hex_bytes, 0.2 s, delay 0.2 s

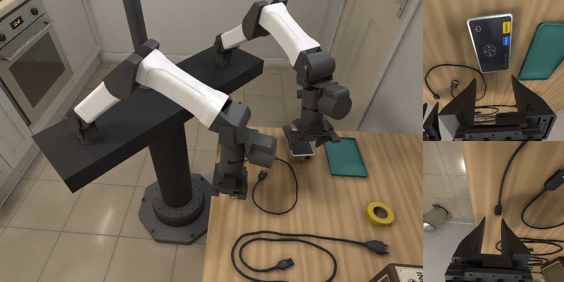R 35 648 435, -6 97 -25, 99 2 -15, 34. L 258 618 569, 6 96 -28, 100 -5 4, 75. Camera 681, -2 72 69, 100 2 0

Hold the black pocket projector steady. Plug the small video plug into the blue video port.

87C8197F87FA8067B78BF85180888585C82F7FB000
